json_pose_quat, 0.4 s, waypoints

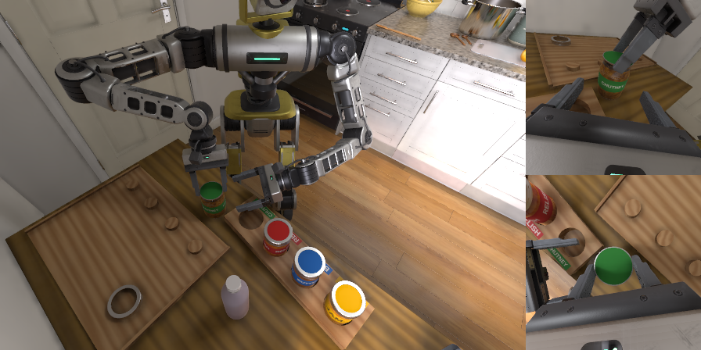R 388 -170 105, 37 6 -93, 16 -99 0, 65. L 383 -94 74, 10 -96 -27, -99 -11 0, 101. Base. Camera 828 -77 674, -65 8 -76, 7 100 4
{"right": {"position": [0.388, -0.170, 0.105], "rotation": [0.015, -0.978, -0.081, -0.192], "gripper": 0.065}, "left": {"position": [0.383, -0.094, 0.074], "rotation": [0.405, 0.594, -0.531, 0.449], "gripper": 0.101}, "base": [0.000, 0.000, 0.000]}

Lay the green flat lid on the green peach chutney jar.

{"right": {"position": [0.388, -0.170, 0.100], "gripper": 0.062}}
